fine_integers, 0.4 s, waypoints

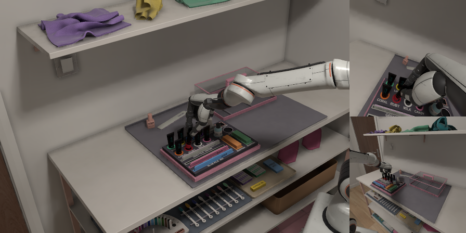R 642 34 121, 28 18 -94, 85 -50 16, 0, tips 21 54 176, 23 77 178, 9 64 90, -15 61 79, -31 59 72. Base. Camera 47 1097 931, 45 -72 -52, -86 -51 -5
64231,3399,12133,-26570,-15575,-5321,0,2128,5419,17634,2307,7681,17829,929,6374,8963,-1466,6096,7927,-3125,5939,7229,0,0,0

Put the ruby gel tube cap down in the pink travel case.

64356,3343,11520,-27025,-15960,-4458,6,2252,6901,17155,2511,6299,17328,923,6318,8965,-1456,6074,7910,-3059,5931,7240,12,7,0
